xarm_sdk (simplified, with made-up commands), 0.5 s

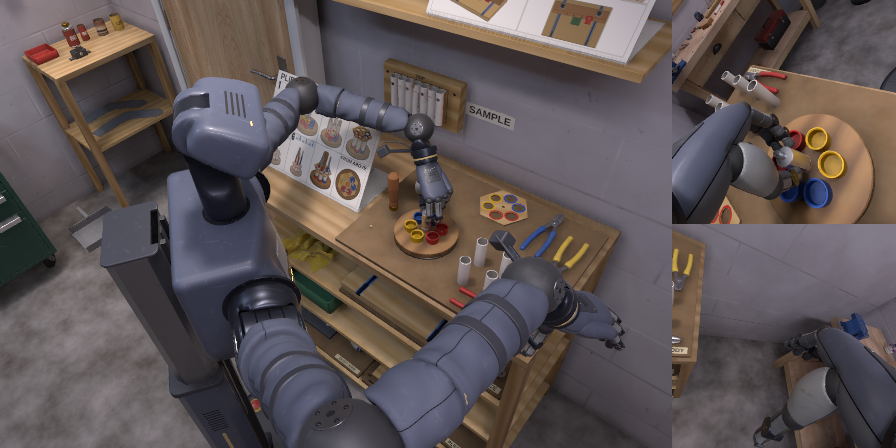R 505 -328 306, 0 0 -100, 100 0 0, 96, tips 15 -12 123, 21 106 124, 4 106 125, -13 107 122, -28 104 102. L 511 199 93, 0 1 -100, -1 100 1, 24, tips 17 -27 125, 24 -66 125, 6 -65 125, -10 -43 56, -22 -41 51. Base. Camera 113 -656 1004, 13 70 -70, 96 -27 -9
right.set_servo_cartesian([505.5, -328.4, 305.5, -179.9, 0.0, 90.0])
right.set_gripper_position(850)
right.move_thumb(14.9, -12.0, 123.1)
right.move_index(21.1, 105.6, 124.2)
right.move_middle(4.0, 106.3, 125.3)
right.move_ring(-12.5, 106.7, 121.6)
right.move_little(-28.1, 104.4, 102.2)
left.set_servo_cartesian([510.9, 199.3, 92.9, 179.6, 0.1, -179.2])
left.set_gripper_position(208)
left.move_thumb(16.7, -27.0, 124.8)
left.move_index(23.6, -65.9, 125.3)
left.move_middle(5.5, -65.2, 125.2)
left.move_ring(-9.9, -42.9, 55.9)
left.move_little(-21.6, -41.2, 51.0)
base.move(0.0, 0.0, 0.0)

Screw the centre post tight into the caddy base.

right.set_servo_cartesian([504.7, -328.1, 305.8, -180.0, 0.0, 90.0])
left.set_servo_cartesian([510.1, 199.7, 92.6, 179.9, 0.1, -138.1])
left.set_gripper_position(283)
left.move_thumb(15.7, -23.0, 124.8)
left.move_index(23.5, -69.4, 125.3)
left.move_middle(6.5, -70.7, 125.1)
left.move_ring(-9.7, -40.6, 64.5)
left.move_little(-21.9, -39.9, 56.5)
base.move(0.2, 0.0, 0.0)
